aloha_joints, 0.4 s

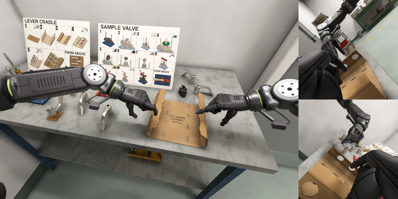R joints 87 62 -90 106 138 -50 -64, 464 -130 982, 1 38 -93, 3 93 38, 60, tips 13 -10 103, 13 88 104, 5 37 62, -8 34 55, -18 33 49. L joints 93 60 -97 115 137 -42 -60, 431 89 982, 0 -37 -93, 0 93 -37, 43, tips 12 -2 99, 12 -77 100, 5 -36 62, -8 -33 56, -18 -33 50. Torso joints 673. Base. Camera 135 16 1348, 71 14 -69, 20 -98 0
[1.617, 1.056, -1.699, 2.002, 2.389, -0.737, -1.042, 0.53, 0.012, -0.002, 0.099, 0.012, -0.077, 0.100, 0.005, -0.036, 0.062, -0.008, -0.033, 0.056, -0.018, -0.033, 0.050, 1.515, 1.083, -1.572, 1.851, 2.416, -0.878, -1.125, 0.75, 0.013, -0.010, 0.103, 0.013, 0.088, 0.104, 0.005, 0.037, 0.062, -0.008, 0.034, 0.055, -0.018, 0.033, 0.049, 0.673, 0.000, 0.000, 0.000]

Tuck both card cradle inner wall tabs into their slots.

[1.689, 1.030, -1.771, 2.009, 2.266, -0.675, -0.857, 0.52, 0.012, -0.002, 0.099, 0.013, -0.077, 0.100, 0.005, -0.036, 0.062, -0.008, -0.034, 0.055, -0.018, -0.033, 0.050, 1.584, 1.086, -1.636, 1.877, 2.274, -0.801, -0.920, 0.53, 0.013, 0.001, 0.101, 0.013, 0.079, 0.103, 0.005, 0.037, 0.062, -0.008, 0.034, 0.056, -0.018, 0.032, 0.050, 0.673, 0.000, 0.000, 0.000]
